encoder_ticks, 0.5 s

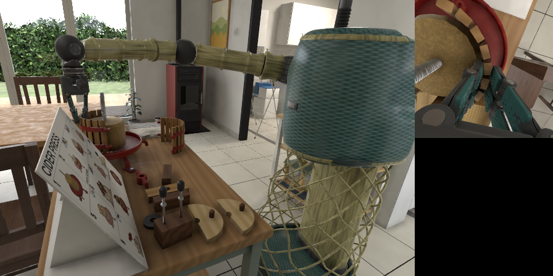R joints 98 19 81 53 101 89 -67, 989 -128 991, -1 1 -100, 98 18 -1, 15. Torso joints 616. Camera 784 795 1239, -27 -90 -35, -96 27 4
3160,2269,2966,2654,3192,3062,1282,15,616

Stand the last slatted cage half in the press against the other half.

3161,2270,2965,2656,3191,3062,1284,29,616
